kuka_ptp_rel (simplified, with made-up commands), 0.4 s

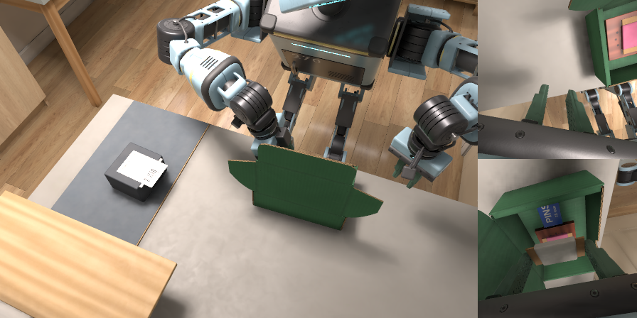R joints 140 19 -93 85 -64 72 -28, 542 17 129, -2 40 -92, -100 -4 1, 79. L joints 153 52 -100 99 110 -99 20, 508 295 164, -1 -1 -100, -45 -89 1, 28. Torso joints 295. Base. Camera 1071 152 941, -51 -25 -83, -38 92 -5

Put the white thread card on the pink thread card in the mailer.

R: PTP_REL {A1 -3.76, A2 -10.70, A3 -1.37, A4 -6.93, A5 -3.51, A6 -4.04, A7 2.76}
R: GRIP(69.2)
L: PTP_REL {A1 0.01, A2 -0.08, A3 0.01, A4 -0.02, A5 0.01, A6 -0.01, A7 0.06}
